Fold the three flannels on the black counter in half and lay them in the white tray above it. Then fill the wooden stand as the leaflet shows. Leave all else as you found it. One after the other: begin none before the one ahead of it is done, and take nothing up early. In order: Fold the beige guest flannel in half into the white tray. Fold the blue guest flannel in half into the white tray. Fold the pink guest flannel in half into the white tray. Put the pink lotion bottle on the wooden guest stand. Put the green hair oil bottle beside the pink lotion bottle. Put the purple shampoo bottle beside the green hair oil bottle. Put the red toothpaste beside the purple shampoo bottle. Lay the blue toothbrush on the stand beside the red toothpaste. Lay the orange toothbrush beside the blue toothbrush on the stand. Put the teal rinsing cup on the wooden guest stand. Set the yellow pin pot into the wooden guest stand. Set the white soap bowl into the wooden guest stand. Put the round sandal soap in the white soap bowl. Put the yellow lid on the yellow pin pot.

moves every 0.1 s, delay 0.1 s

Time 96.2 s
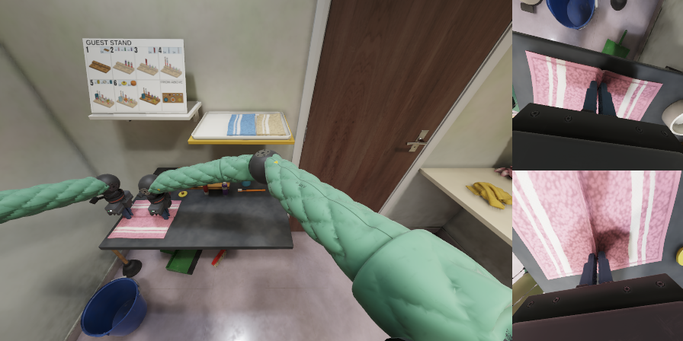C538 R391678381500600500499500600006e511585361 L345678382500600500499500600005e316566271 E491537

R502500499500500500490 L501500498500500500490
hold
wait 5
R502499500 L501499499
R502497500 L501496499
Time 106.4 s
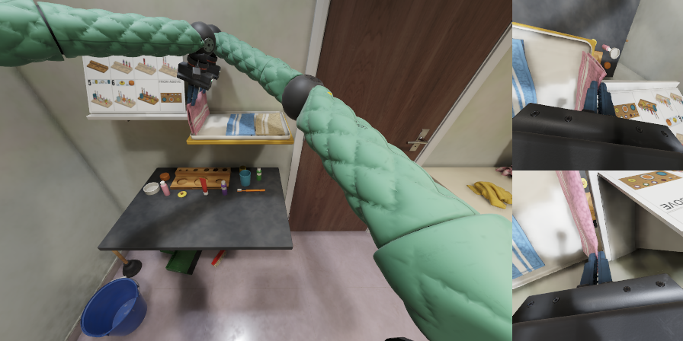C538 R436554468463593505407463499004e533533368 L436554423462592505407462499004e374500323 E491537

R505508497 L505508499500500501500
R510508498501500502500 L509508498500500502500
R512507498 L512508498
R515507498500500502500 L515508498500500502500
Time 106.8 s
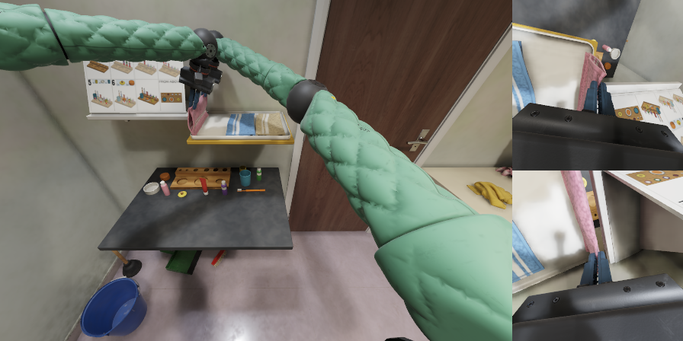C538 R437558468461592505408461499004e538536369 L437558423461592505408461500004e375501324 E491537

R515508498500499502500 L516508499500499502500e518507514
R516507499500499503500 L516508499500499502500e519506514
R516506499500500503500 L516507499501500502500
R517507498500500503500 L516507499501500502500
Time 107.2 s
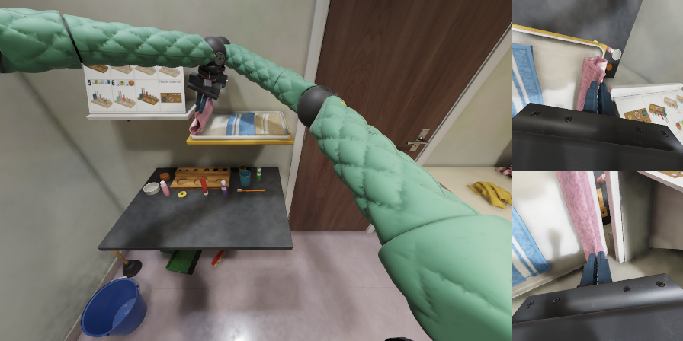C538 R442562468459591505409459499004e546540371 L443562422458591504409458499004e379502327 E491537

R516508498 L516507499500500502500
R516509499500500502500 L516509499500500503500
R514508498500500502500 L515509499
R515509498500500503500 L514509498500500502500
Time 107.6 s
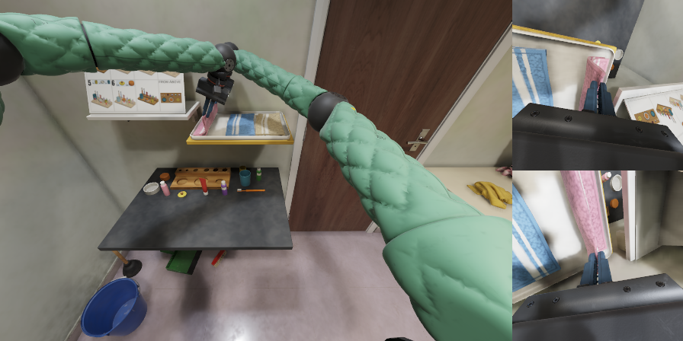C538 R449567469456589505410456499004e557546372 L450567423455589505411455499004e384503331 E491537

R514510498 L514510498500500502500
R514511499500500502500 L514511499500500502500e520510513
R512511499500500502500 L512511499500500502500
R512511499500500503500 L511511499500500502500
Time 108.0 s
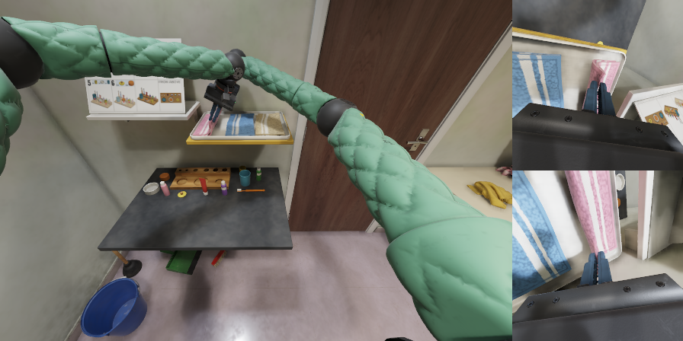C538 R454571468453588505412453499004e563549372 L454571423453588505412453499004e388504333 E491537

R511512498 L511513498500500502500
R510512498500500502500 L510513499500500502500
R510513499 L510513498
R508513498 L508513498500500501500
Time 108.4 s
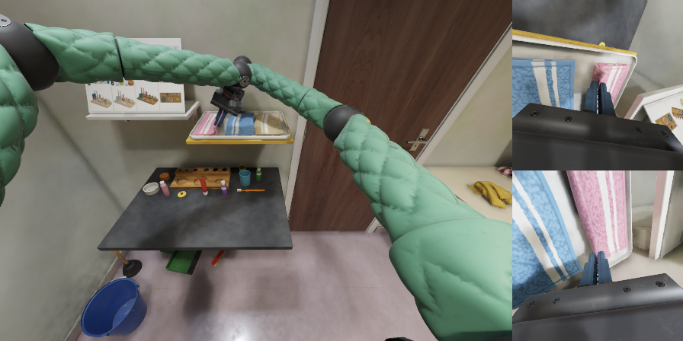C538 R459576469451587505413451499004e569554372 L459576423451587505413451500004e392506335 E491537

R506511498 L506511498
R504506499 L504507499
R502503498 L502503499
L500501498
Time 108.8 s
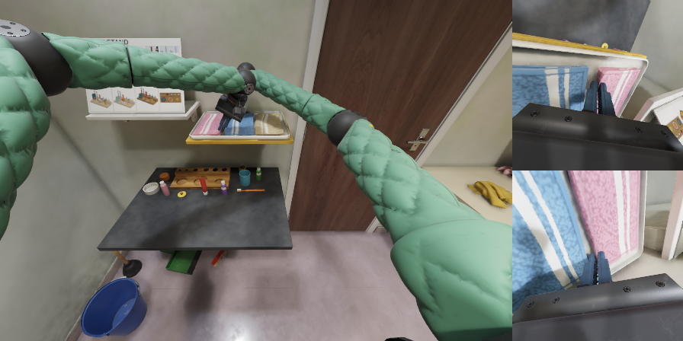C538 R462581469450587505413450500004e572557371 L462582422450586505413450500004e394509337 E491537

hold
hold
R499499499
hold
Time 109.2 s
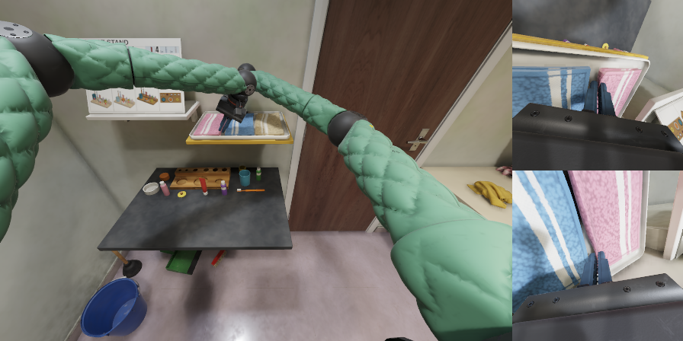C538 R462582469450587505413450500004e572557372 L462582423450586505413450500004e394509338 E491537

hold
R498498498
R497498498
hold
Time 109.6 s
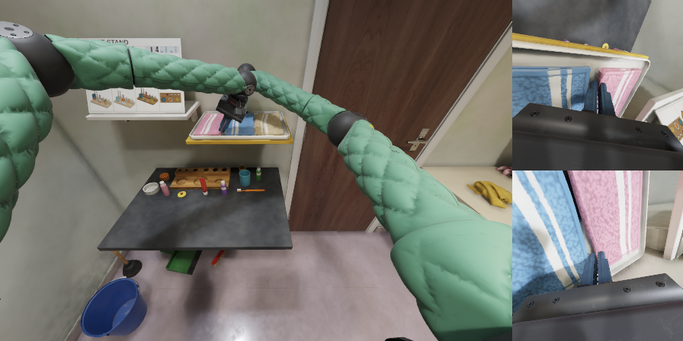C538 R462582469450587505413450500004e572557372 L462582423450586505413450500004e394509338 E491537

R498499498
L499499499
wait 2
R501499499 L501499498e508505505
R502499499500500500510 L503499498500500500510
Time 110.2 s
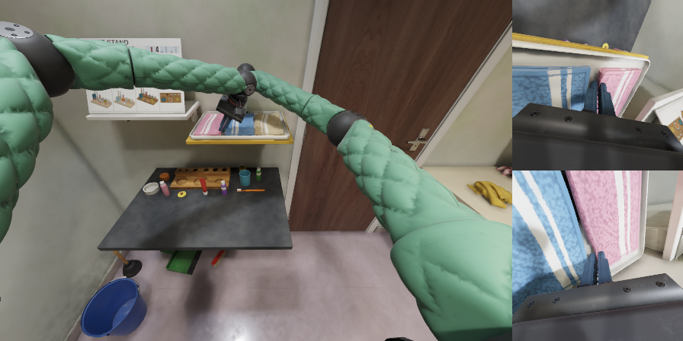C538 R461582469450587505413450500004e572557372 L462582423450586505413450500004e395509338 E491537

R502498498
R501497498500500500503 L501498498500500500511
R502495498 L502495498
R505493498 L505493498
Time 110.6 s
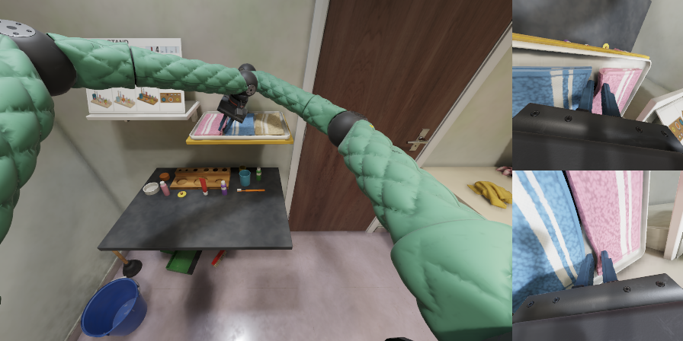C538 R462582469450587505413450500015e573557371 L463582423450586505413450500015e396509338 E491537

R509491498 L509491499
R512487498 L512488499
R515481499 L516481499
R518474499500500500507 L517474499501500500507
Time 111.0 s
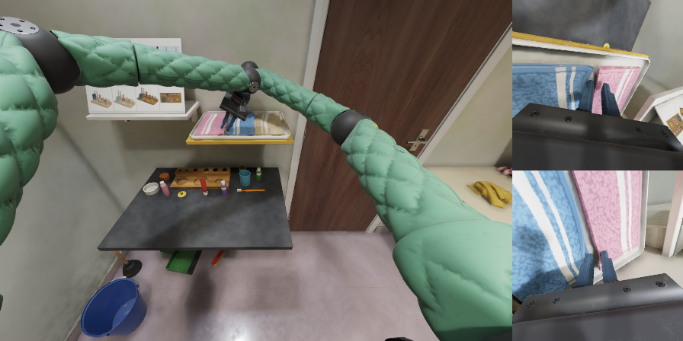C538 R467578468450587505413450500015e577555371 L467579423450586505413450500015e400507338 E491537

R519465499 L519465498e524492504
R518462498 L518464498e528484501
R511475498 L511475498e522489501
R503490498
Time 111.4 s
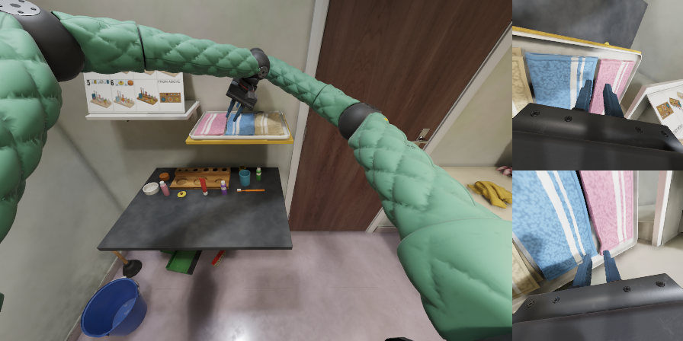C538 R473567468450587505413450500022e580550370 L474567423450586505413450500022e405500337 E491537

hold
hold
hold
hold
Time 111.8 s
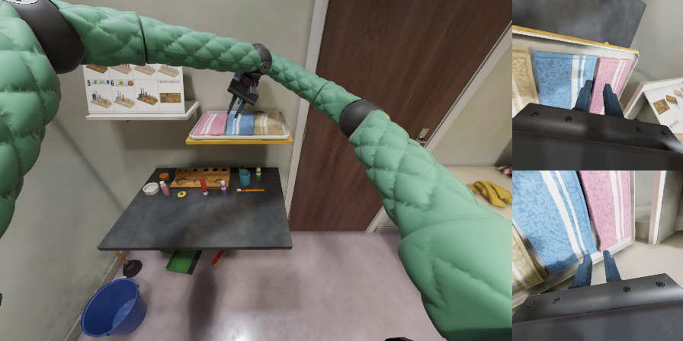C538 R474565469450587505413450500022e579549371 L475565423450586505413450500022e406499337 E491537

hold
hold
L499498498
hold
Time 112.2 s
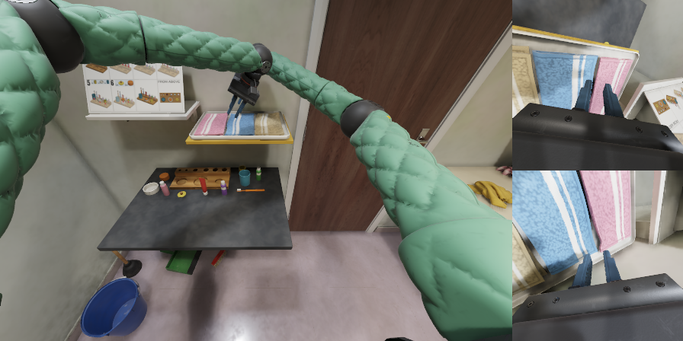C538 R474564469450587505413450500022e580549370 L475565423450586505414450500022e406498337 E491537

hold
L497499499
R498498498 L497498498
L497498498
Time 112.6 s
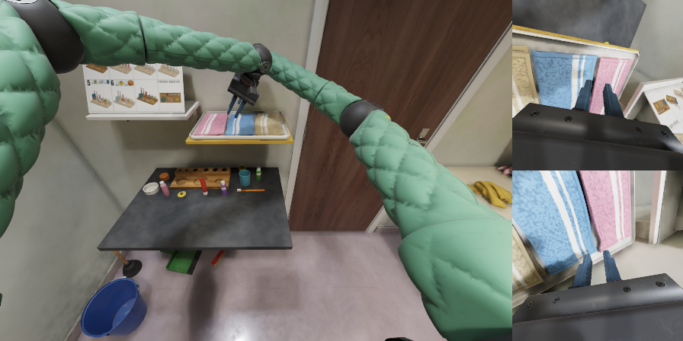C538 R474565469450587505413450500022e580549370 L475565423450586505413450500022e406499337 E491537

hold
hold
hold
R493502499501500500493 L494498494499499497500
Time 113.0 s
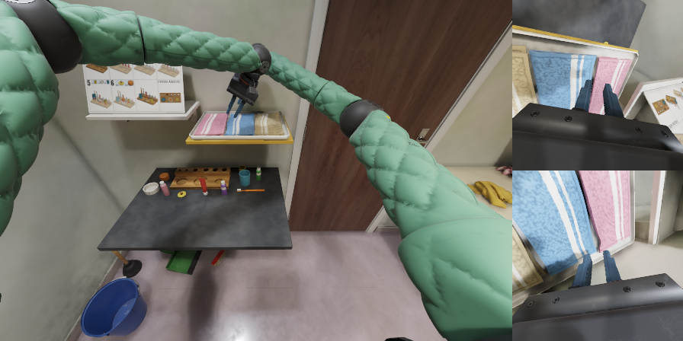C538 R474564469450587505413450500022e580549370 L474565423450586505413450499022e406498337 E491537

R486506500501500500487 L489496488499499494500
R478510500502501500500 L481494482499499490500
R472511499502501500481 L477494477498500487500e462509491
R470513499502501500500 L475493475498500486500
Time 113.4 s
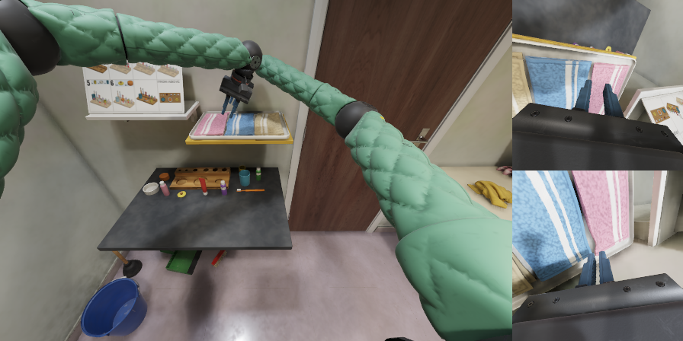C538 R468568469450586507413450499000e576550371 L469564418459591504409459499022e397499334 E491537

R472513500502501500500 L476492476498499486500
R477514501502501500500 L479493478498499488500
R483513501502501500500 L483495481498499491500
R493511501 L489496486498500495500
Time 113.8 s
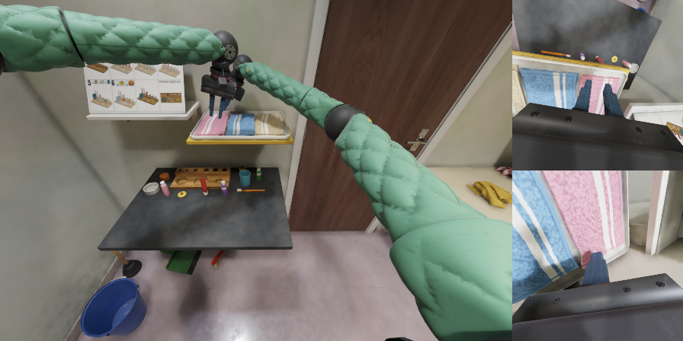C538 R458575470451586509413450499000e569553372 L460561409476597501403476499022e379501327 E491537

R501509500 L493497490499500498500
R507508499 L497497492
R507506498 L497496493
R506504499 L496497494e501502502
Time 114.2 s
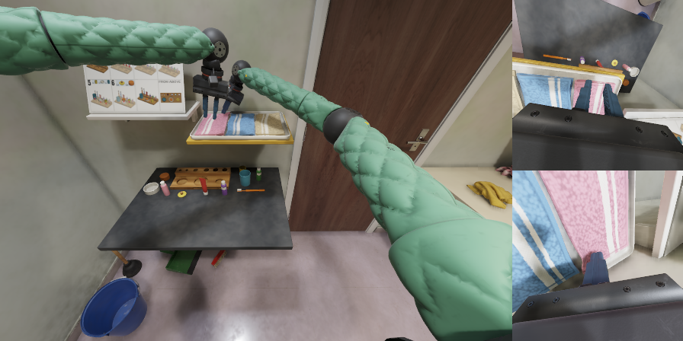C538 R458579471451586510413450499000e569555372 L457561405479598500402479500022e371503323 E491537

R505503499 L496497494
R505502499 L496498494
R506501498 L496498494
R505497498 L495498494
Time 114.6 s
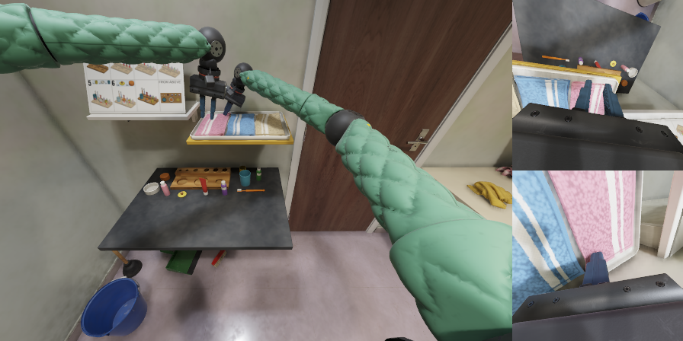C538 R459581471450586510413450499000e571557372 L455560403479598500402479500022e369502321 E491537

R504492498500500500510 L495498493
R503486497500500500509 L494498491
R505481495500500500520 L492498490
R508473492 L490498488
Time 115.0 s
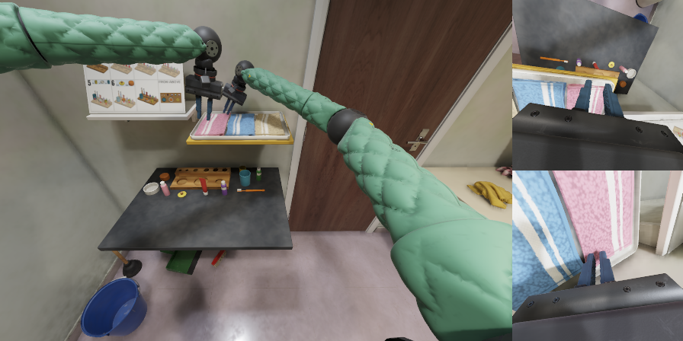C538 R461578470450586510413450499010e572556372 L452560400479598500402479500022e366502319 E491537

R511468490 L489498486
R511470490 L490498487
R509477492 L492498490
R505487496 L496498494
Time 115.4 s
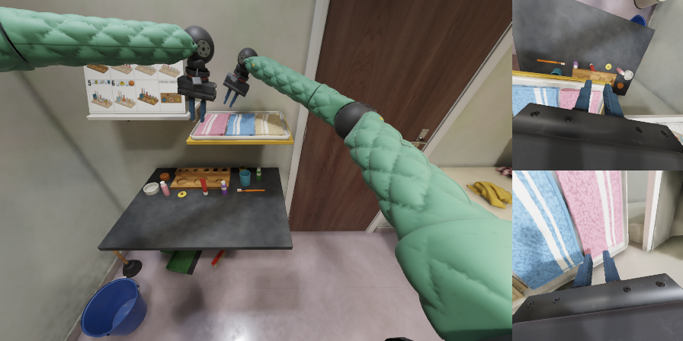C538 R465567467450586510413450499020e576551371 L448560396479598500402479500022e361502316 E491537

hold
R500499499
hold
hold
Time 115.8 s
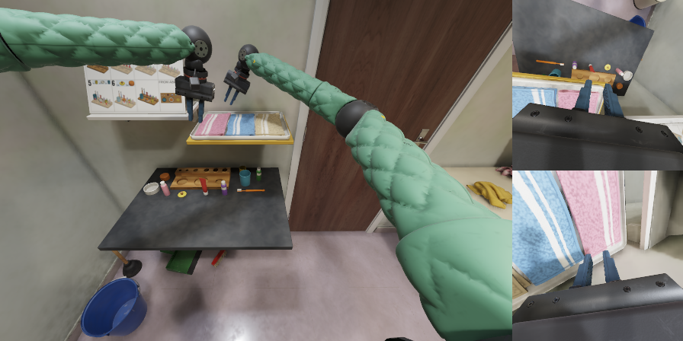C538 R465565467451586510413450499020e577549371 L447560395479598500402479500022e360503314 E491537

hold
L501498498
hold
R502498499 L502499499
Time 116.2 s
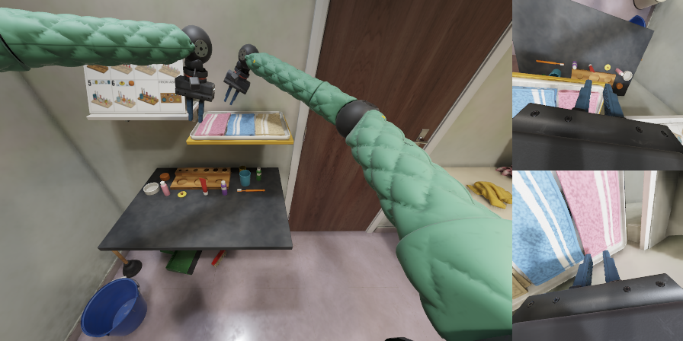C538 R465565467451586510413450499020e577549371 L447560395479598500402479500022e360502314 E491537

R503498498 L503498499
R503498498 L503498498
L503498498
hold
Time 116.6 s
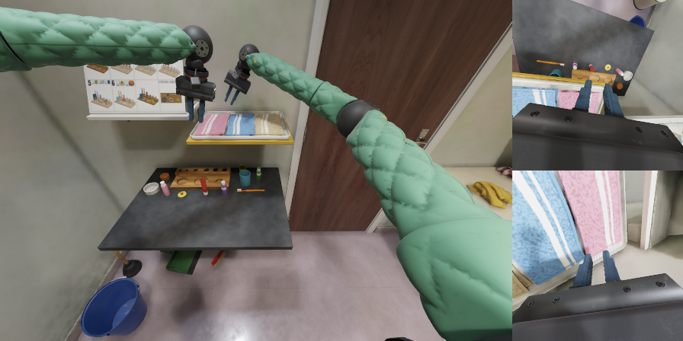C538 R466565467450586510413450499020e578549371 L447560395479598500402479500022e360502315 E491537

hold
E499500
E487499
E463497
E431495
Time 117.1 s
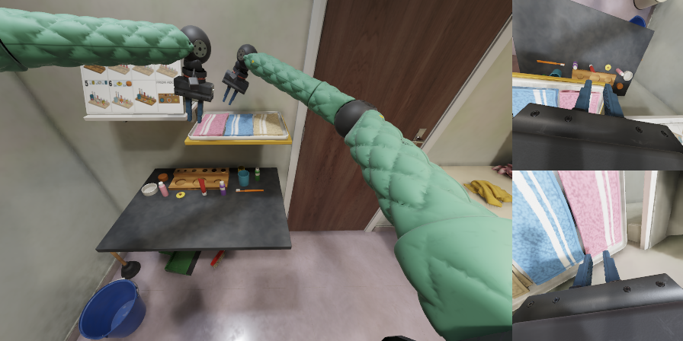C538 R460565466450586509413450497020e574549373 L444560394479598499402479497022e358502311 E490537

E399492
E372490
E352489
E343489
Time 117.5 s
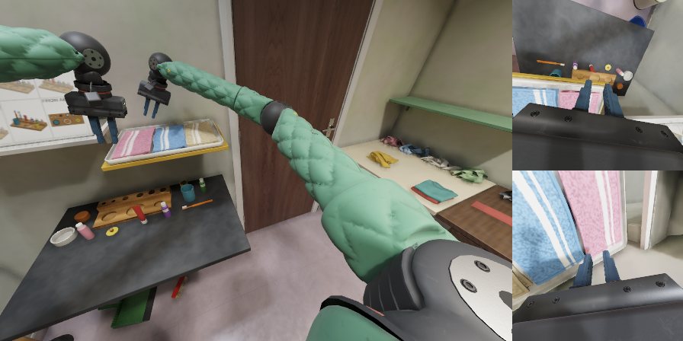C536 R365566428451586487422450462020e508550391 L380561356481598491412479457022e336503245 E466535

E345489
R502498500 E357489
E378491
E408493
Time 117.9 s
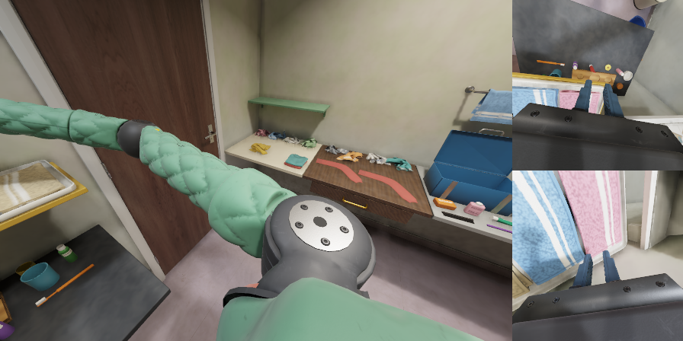C533 R267567294471586459465450420020e400552357 L325562248492598481461479411022e363505136 E426532

E443496
hold
hold
hold
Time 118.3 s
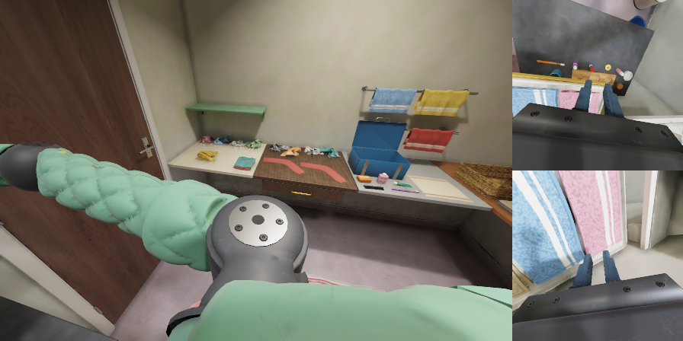C532 R259567248479586454481450415020e377552336 L324562214495598480478479405022e383505111 E414532

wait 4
E508500
E523500
E544501
E567501
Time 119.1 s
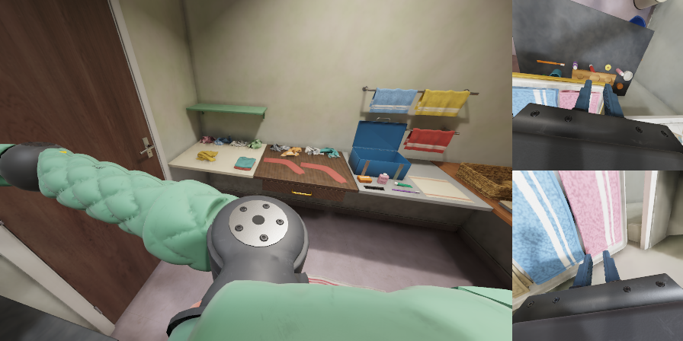C532 R259567254478586454479450416020e380552338 L324562218495598480476479405022e381505114 E416532

E590502
E612502
E631502
E649502
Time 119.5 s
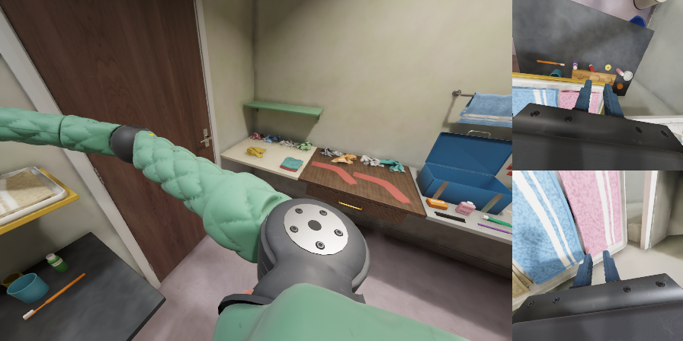C532 R281567331464586464453450427020e423552371 L331562276489598483447479418022e350505159 E435532

E665503
E676503
E685503
E688503
